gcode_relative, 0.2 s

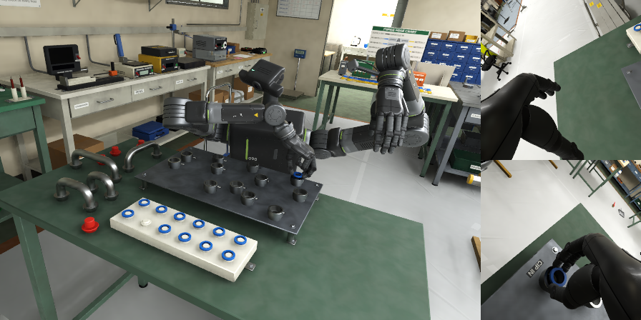R 348 141 942, 0 0 -100, 0 100 0, 25, tips 15 26 124, 24 65 125, 6 67 125, -10 42 56, -22 42 51. L 473 315 1134, 0 0 -100, -100 0 0, 96, tips 15 12 123, 21 -106 124, 4 -106 125, -13 -107 122, -28 -104 102. Base. Camera 1306 93 1411, -89 -14 -43, -19 98 8

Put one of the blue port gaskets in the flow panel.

T1 G91 G1 X0.0 Y-0.1 Z0.9 A-0.1 B0.1 C0.7 S10.5
T1 M100 (thumb) -0.4 -9.8 3.1
T1 M100 (index) 0.6 4.6 1.3
T1 M100 (middle) -0.8 3.9 2.0
